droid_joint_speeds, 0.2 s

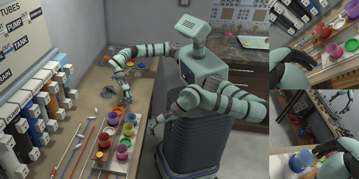R joints 92 36 -57 84 131 -77 -12, 509 63 989, -3 14 -99, -11 98 14, 75, tips 12 -5 105, 20 83 106, 5 83 105. L joints 121 120 -92 123 117 -77 50, 439 400 1062, 0 0 -100, -100 4 0, 64, tips 13 -1 105, 20 -77 105, 5 -78 105. Torso joints 178. Base. Camera 709 972 1727, -21 -78 -59, -97 26 0

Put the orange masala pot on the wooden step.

[-0.25, 0.68, 0.10, 0.57, -0.04, 0.07, 0.26, 0.07, 0.000, 0.000, 0.000, 0.000, 0.000, 0.000, 0.000, 0.000, 0.000, 0.00, 0.00, 0.00, 0.00, 0.00, 0.00, 0.00, 0.20, 0.000, 0.000, 0.000, 0.000, 0.000, 0.000, 0.000, 0.000, 0.000, 0.000, 0.000, 0.000, 0.00]
